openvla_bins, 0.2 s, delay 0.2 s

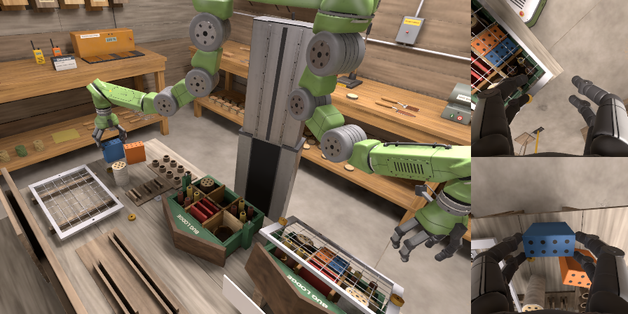R -574 -66 1224, -7 82 57, 72 -35 59, 81, tips 19 -49 147, 18 47 147, -18 47 147, -18 -48 147. L 441 224 638, -7 82 57, 100 2 9, 70, tips 19 43 147, 18 -43 147, -18 -43 147, -18 43 147. Base. Camera 1581, 7 -82 -57

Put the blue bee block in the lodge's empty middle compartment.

128 126 126 128 128 128 125 128 128 128 128 128 128 128 128 128 128 128 128 128 128 128 128 128 128 141 128 128 128 128 128 128 128 128 128 128 128 128 128 128 128
